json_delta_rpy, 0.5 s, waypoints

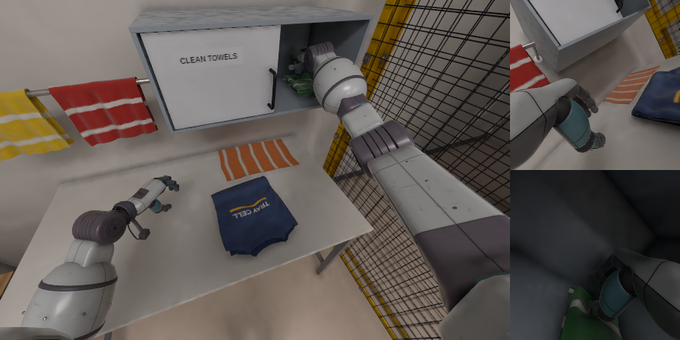R 1105 -199 449, 56 0 -83, 82 16 55, 40, tips 21 29 152, 30 89 154, 6 89 154. L 531 327 183, 45 -11 -89, -86 21 -46, 49, tips 22 -23 153, 30 -93 154, 6 -93 155. Base. Head 0 46. Camera 117 0 763, 69 0 -72, 0 -100 0

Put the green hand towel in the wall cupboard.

{"right": {"position": {"x": 4.3, "y": 1.7, "z": 5.9}, "rotation": {"roll": 1.3, "pitch": -7.0, "yaw": 0.0}, "grip": 0.40, "thumb": {"thumb_x": 0.9, "thumb_y": -8.5, "thumb_z": 1.0}, "index": {"index_x": 0.0, "index_y": 0.1, "index_z": 0.2}, "middle": {"middle_x": 0.1, "middle_y": 0.5, "middle_z": -0.3}}, "left": {"position": {"x": 0.5, "y": -0.1, "z": 0.4}, "grip": 0.42, "thumb": {"thumb_x": 0.1, "thumb_y": 0.3, "thumb_z": 0.0}, "middle": {"middle_x": 0.0, "middle_y": -0.1, "middle_z": 0.0}}, "base": {"forward": -0.2, "left": -0.1, "turn_left": 0.0}}
